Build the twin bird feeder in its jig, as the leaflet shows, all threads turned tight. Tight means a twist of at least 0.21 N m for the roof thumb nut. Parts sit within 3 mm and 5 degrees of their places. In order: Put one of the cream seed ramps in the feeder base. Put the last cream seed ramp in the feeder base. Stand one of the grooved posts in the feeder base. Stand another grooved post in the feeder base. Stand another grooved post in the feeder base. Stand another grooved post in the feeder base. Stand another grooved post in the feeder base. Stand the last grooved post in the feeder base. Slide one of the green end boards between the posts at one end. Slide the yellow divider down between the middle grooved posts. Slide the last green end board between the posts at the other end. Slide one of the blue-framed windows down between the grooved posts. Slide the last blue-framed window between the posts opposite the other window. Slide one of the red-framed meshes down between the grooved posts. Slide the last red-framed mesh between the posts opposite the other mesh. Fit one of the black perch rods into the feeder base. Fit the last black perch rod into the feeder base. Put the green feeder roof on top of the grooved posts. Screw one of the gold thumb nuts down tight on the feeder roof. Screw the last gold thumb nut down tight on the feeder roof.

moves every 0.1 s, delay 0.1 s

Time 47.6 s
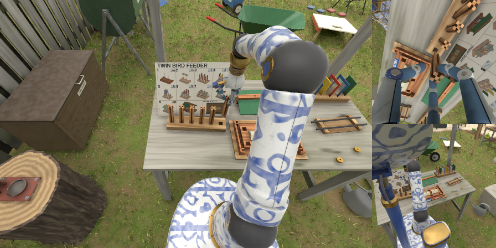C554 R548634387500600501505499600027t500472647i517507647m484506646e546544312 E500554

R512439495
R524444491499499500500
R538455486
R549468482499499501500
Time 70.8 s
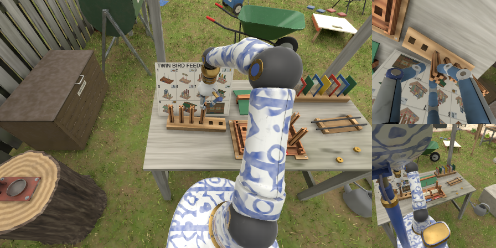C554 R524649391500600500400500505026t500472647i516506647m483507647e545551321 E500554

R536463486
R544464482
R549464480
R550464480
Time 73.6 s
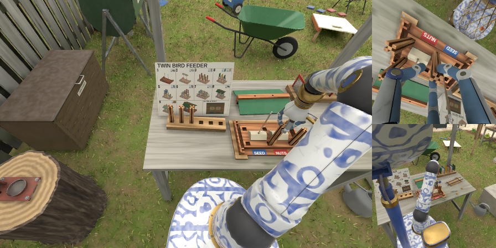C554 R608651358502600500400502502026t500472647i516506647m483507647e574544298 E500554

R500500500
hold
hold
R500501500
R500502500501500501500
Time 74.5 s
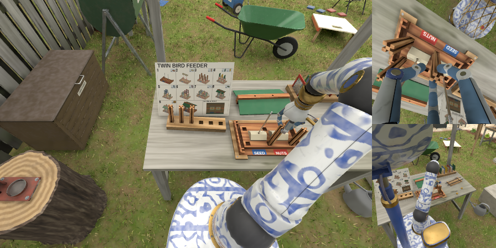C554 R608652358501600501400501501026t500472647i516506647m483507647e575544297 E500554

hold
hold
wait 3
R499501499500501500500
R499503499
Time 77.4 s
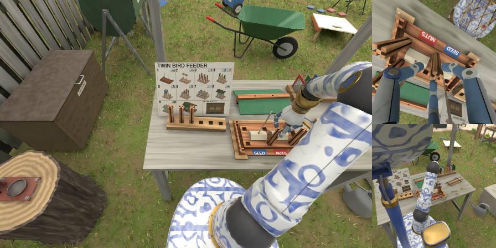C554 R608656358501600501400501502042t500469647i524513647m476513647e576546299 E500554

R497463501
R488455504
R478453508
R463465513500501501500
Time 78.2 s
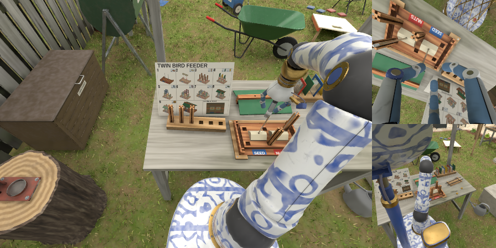C554 R583632367501600501400501504040t500472647i525513647m476514647e561537294 E500554

R444512520
R444512520
R444512520500501501500
R445512520
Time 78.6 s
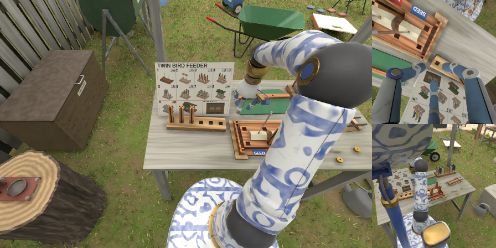C554 R557638375501600500400501505040t500472647i525513647m476514647e555539301 E500554

R445511520
R444511520500501500500
R445512520
R447512519501501501500
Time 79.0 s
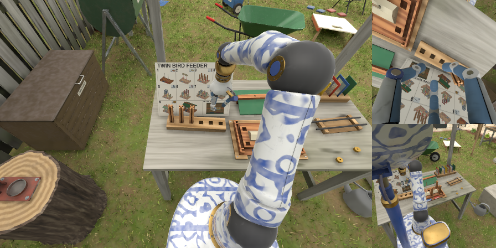C554 R533643384501600500400501506040t500472647i525513647m476514647e548544311 E500554

R450510518
R459509514
R469509510
R482509506
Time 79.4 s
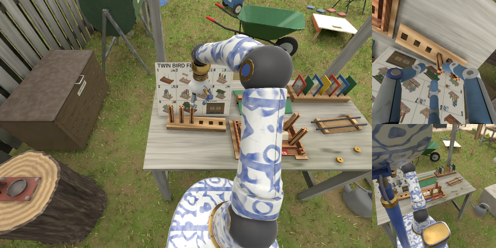C554 R512648391501600500400501507040t500472647i525513647m476514647e539551321 E500554

R492510503500500501500
R498507501
hold
hold
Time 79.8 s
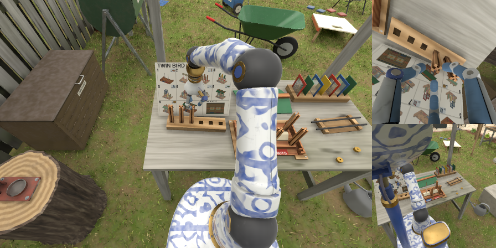C554 R509651392500600500400500507040t500472647i525513647m476514647e537554324 E500554

R500499500
hold
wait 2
R501504500
R501508500500499499500
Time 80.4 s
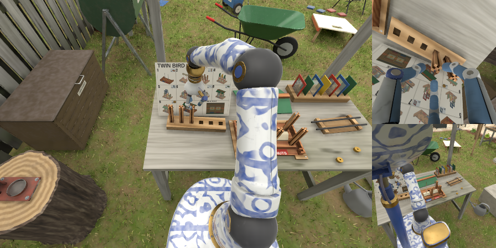C554 R509651392500600500400500507040t500472647i525513647m476514647e537554324 E500554

R501514500
R501517500500499500500
R501515500
R500511500
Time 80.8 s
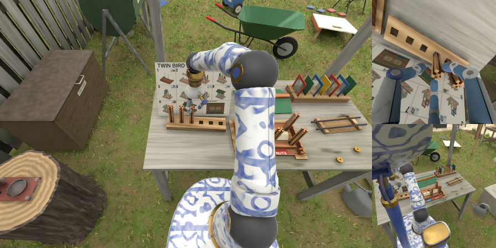C554 R509658392500600500400500506040t500472647i525513647m476514647e537556326 E500554

R500505499
hold
hold
R500500500
Ri493497500m508495499
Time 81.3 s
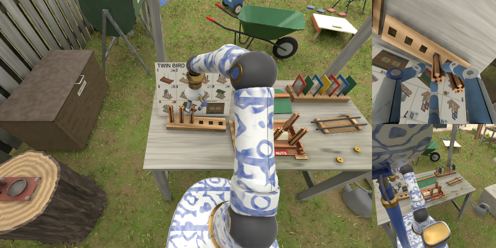C554 R509660392500600500400500506040t500472647i525513647m476514647e537557327 E500554

Ri491496499
Ri491496499m509495499
Ri491495498m509495498
Ri491495497m510495497
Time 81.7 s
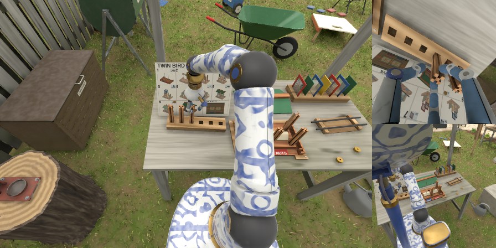C554 R509660392500600500400500506030t500472647i518510647m483510647e537557327 E500554

Ri490495497
Ri491497497
Ri491499497m508499497
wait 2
R500493500
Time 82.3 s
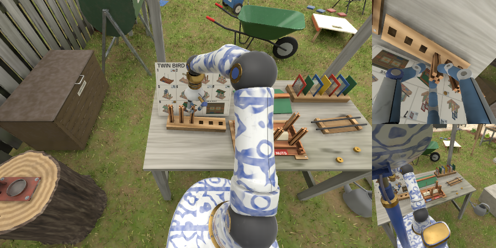C554 R509660392500600500400500506027t500472647i517507647m484507647e537557327 E500554

R500485500
R501475499
R504469499
R515471498
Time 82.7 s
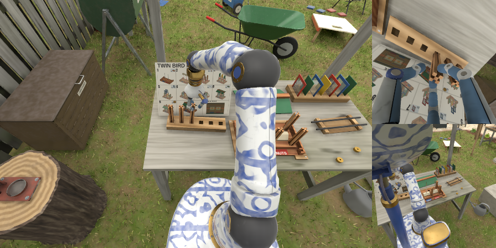C554 R509653392500600500400500506027t500472647i517507647m484507647e537555324 E500554

R528478497
R542487495500499500500
R552494493
R559497493500499499500
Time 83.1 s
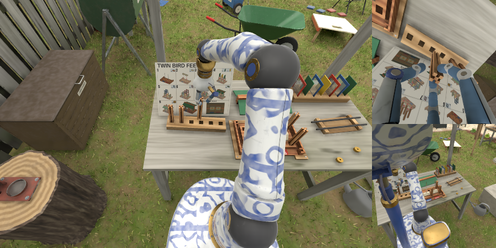C554 R521644391500600500400500505027t500472647i517507647m484507647e543549319 E500554

R563497492
R564497491
R564497492500499499500
R564498492
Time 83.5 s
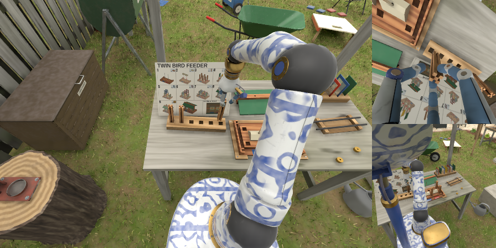C554 R549642388501600501400501504027t500472647i517507647m484507647e553546313 E500554

R564497492
R564497492500500499500
R564497492500499498500
R561497492
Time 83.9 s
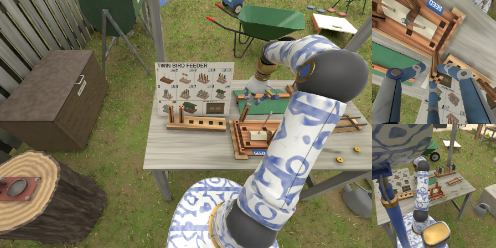C554 R577641384501600501400501503027t500472647i517507647m484507647e564547310 E500554

R557498492
R548505493
R536512495500499499500
R521518498
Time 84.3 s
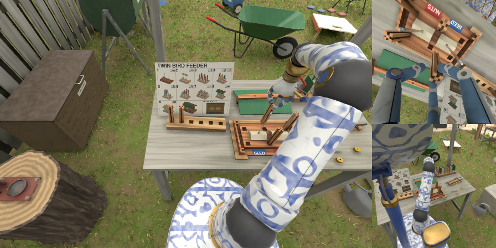C554 R602642381502600501400502502027t500472647i517507647m484507647e574551309 E500554

R508521499
R502518500
R500512500
R499506500
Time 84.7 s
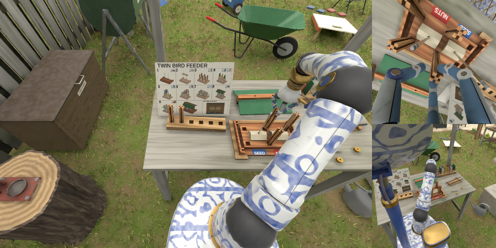C554 R608650380502600501400502501027t500472647i517507647m484507647e578555311 E500554

hold
hold
hold
hold
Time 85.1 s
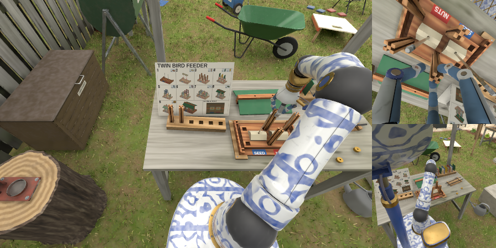C554 R608651380503600501400503501027t500472647i517507647m484507647e578555311 E500554

hold
hold
R500501500500500501500
R500502500
R500502500500501501500
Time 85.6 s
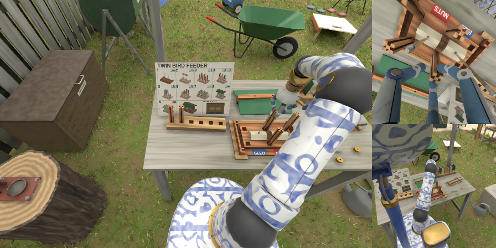C554 R608652380502600501400502501027t500472647i517507647m484507647e578556311 E500554

R500502499500501502500
hold
hold
hold
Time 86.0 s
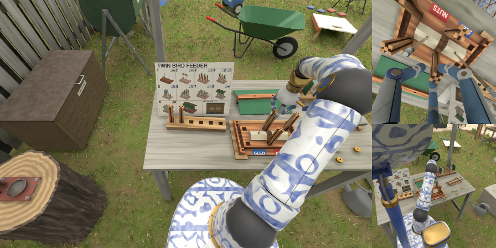C554 R608653380500600501400500502027t500472647i517507647m484507647e579556311 E500554

hold
hold
hold
hold
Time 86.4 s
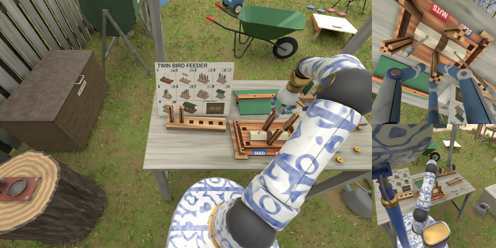C554 R608652380500600501400500502027t500472647i517507647m484507647e579556311 E500554

R500501500
R500503500500500499500
R500504500
R500505500
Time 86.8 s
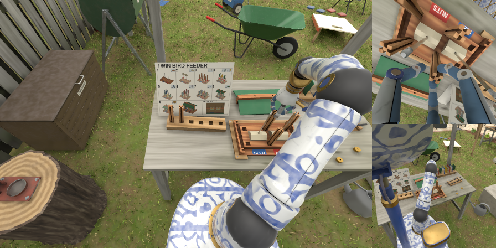C554 R608653380501600501400501502027t500472647i517507647m484507647e579556311 E500554

R500507500
R500508500
R500508500
R500508500
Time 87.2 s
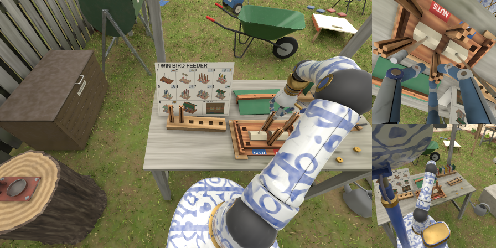C554 R608657380501600501400501502027t500472647i517507647m484507647e579557312 E500554

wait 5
R500500500i496500499m504500499
Ri499500500m501500500
Rt500499500i501501500m499500500
Rt500498500i501501500m499501500
Rt500497500i502501500m498502500
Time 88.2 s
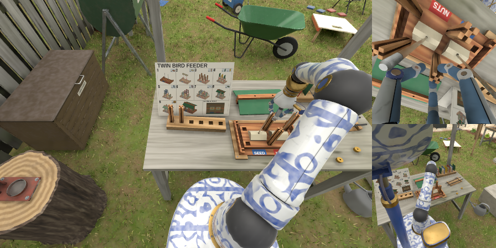C554 R608658380501600501400501502028t500472647i518507647m482507647e580558313 E500554

Rt500496500i502502500m498502500
Ri503502500m497502500
Rt500500499i505504500m495504500
R500495500t500503500i505505500m495505500
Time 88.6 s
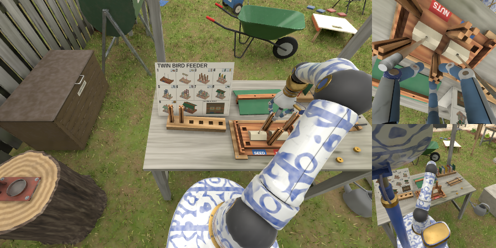C554 R608658380501600501400501502035t500468647i520509647m480509647e580558313 E500554

R500489500t500504500
R499478500i501503499
R496467500t500502500
R485466502
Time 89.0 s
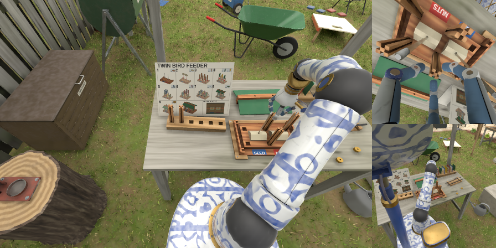C554 R608653380501600501400501502040t500471647i524513647m476513647e579556311 E500554

R471472504
R458485505
R450497506499501501500
R445504507
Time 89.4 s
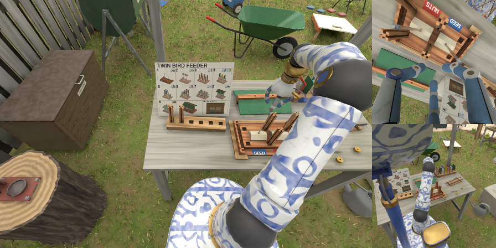C554 R596641382501600501400501502040t500472647i524514646m475513647e571550309 E500554

R442505508500501500500
R441505507500501500500
R440506507
R440506508500501501500
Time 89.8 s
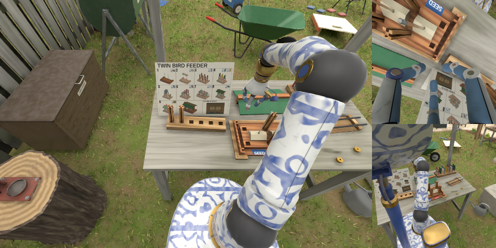C554 R570643385501600500400501504040t500472647i524514646m475513647e561547311 E500554

R440506508
R441506507
R441505507500501501500
R441505507
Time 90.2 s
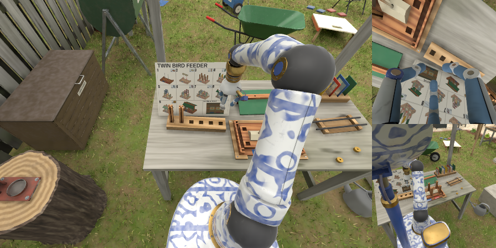C554 R544646388501600500400501505040t500472647i524514646m475513647e551547315 E500554

R441506507
R441506508500501501500
R441506507
R447505506
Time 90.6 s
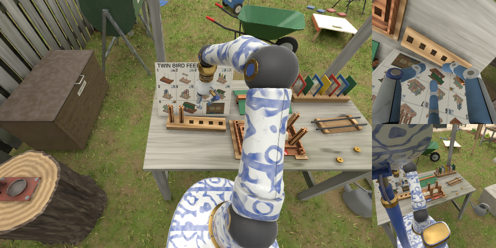C554 R517649391501600500400501506040t500472647i524514646m475513647e540551321 E500554

R456504505
R469503504500501500500
R481502502
R491500501
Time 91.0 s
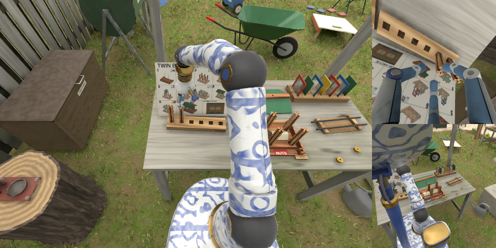C554 R498651393501600499400501507040t500472647i524514646m475514647e530557326 E500554

hold
hold
hold
hold
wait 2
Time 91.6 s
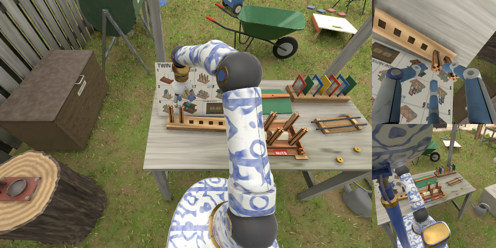C554 R495651393501600500400501507040t500472647i524514646m475514647e529557326 E500554

R501504499500499501500
R502508499500498501500
R502513499
R501517499501499500500
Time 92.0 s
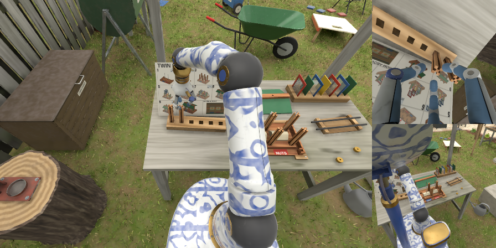C554 R495654393500600499400500506040t500472647i524514646m475514647e529558327 E500554

R501515499
R501510499
R500505500
hold
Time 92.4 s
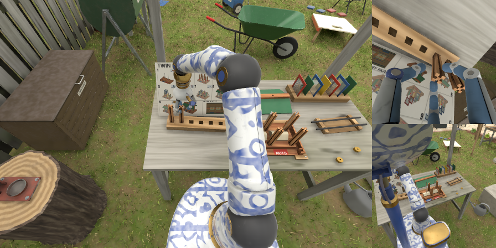C554 R496659393500600500400500505040t500472647i524514646m475514647e529559328 E500554

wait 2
Ri494497501m506497501
Ri493496500m509496499
Ri492496499m509495498
Ri491495498m510494497
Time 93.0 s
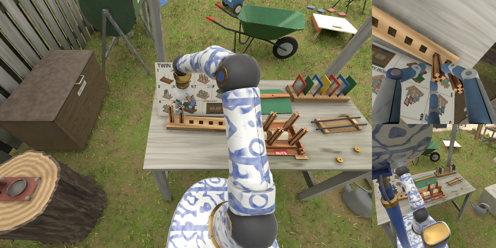C554 R496660393500600500400500505034t500472647i520512647m479512648e529560328 E500554

Ri491495498m510495497
Ri491495498m511496497
Ri489496497m510497496
hold
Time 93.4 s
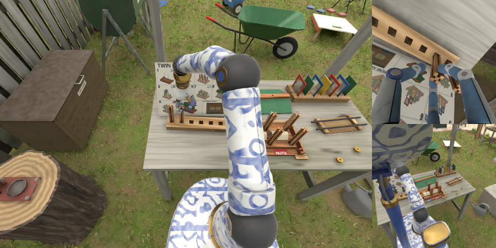C554 R496659393500600500400500505027t500472647i517508647m484507647e529560328 E500554

Ri490498496
Rm510499497
Ri491499497
hold
R500499500
R500494500
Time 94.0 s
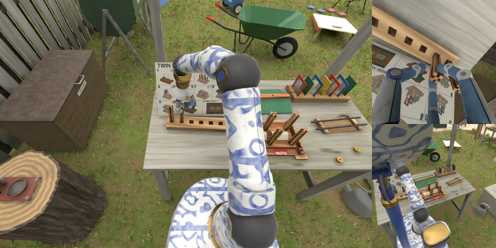C554 R496659393500600500400500505026t500472647i517507647m484506647e529560328 E500554

R500487500
R501477499
R503470498
R512471495
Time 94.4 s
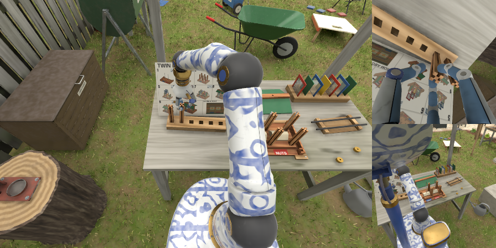C554 R496654393500600501400500505026t500472647i517507647m484506647e530557326 E500554

R523476491
R534485486499499499500e521483484
R543493482499498499500
R551497479
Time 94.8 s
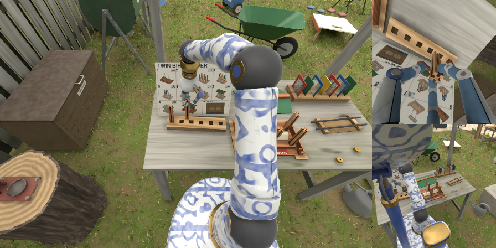C554 R505644389500600501400500504026t500472647i517507647m484506647e536550320 E500554

R555497477500499500500
R557497476500499499500
R557497476499499499500
R557496476499498499500
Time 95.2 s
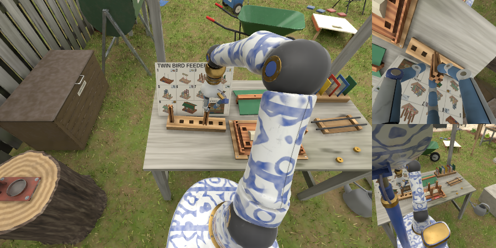C554 R529642379500600501400500502026t500472647i517507647m484506647e546542309 E500554

R557496476
R557497476499499499500
R556497477499499499500
R553497478500499499500
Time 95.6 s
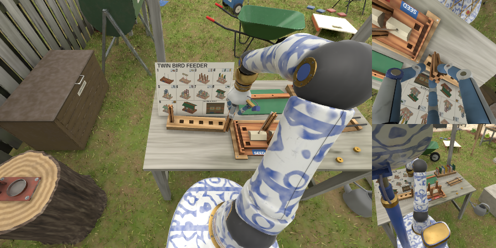C554 R555641368501600500400501500026t500472647i517507647m484506647e553537298 E500554

R549498479500499499500
R540505483499499499500
R529514488499499499500
R517519494
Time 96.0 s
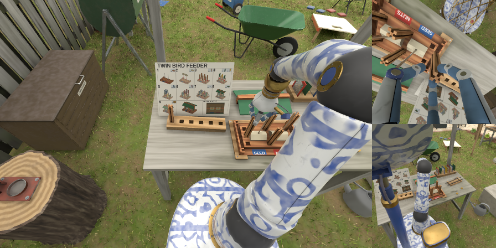C554 R576641360501600500400501498026t500472647i517507647m484506647e558535293 E500554

R506520497
R501517499500500499500
R500511500
R500506500
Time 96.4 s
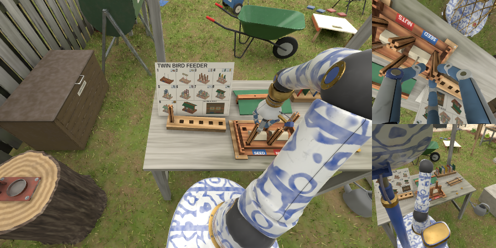C554 R581650358502600500400502498026t500472647i517507647m484506647e562538295 E500554

hold
hold
hold
hold
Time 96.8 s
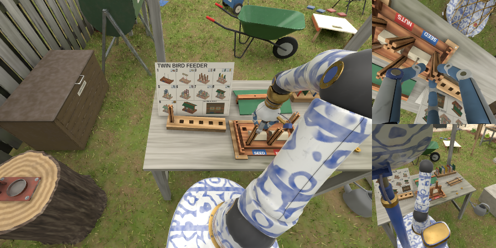C554 R581651358502600500400502498026t500472647i517507647m484506647e562538296 E500554

hold
hold
R500501500499499501500
R500503500
hold
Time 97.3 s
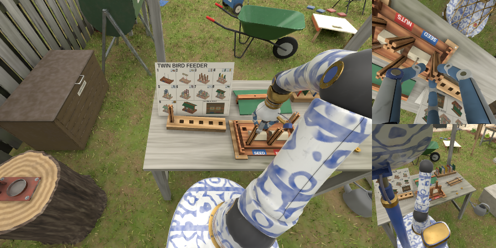C554 R581651358502600500400502497026t500472647i517507647m484506647e562538296 E500554

hold
hold
hold
hold
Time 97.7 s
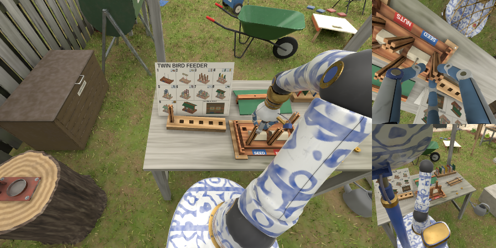C554 R581652358502600499400502497026t500472647i517507647m484506647e563539297 E500554

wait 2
R500501500
R500503500500500501500
R500505500
R500505500
